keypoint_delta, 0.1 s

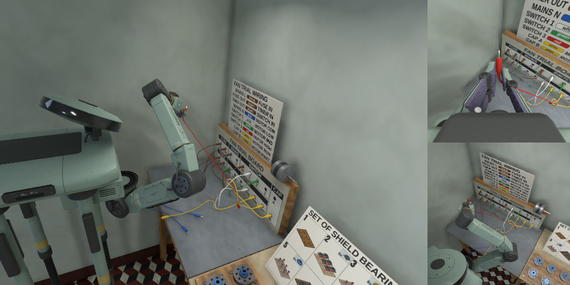R -120 412 1074, 34 60 72, 90 0 -43, 11. Base. Camera 867, 3 46 89, 100 -7 0

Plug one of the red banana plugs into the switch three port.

R498498502509496499490496508 B500500500
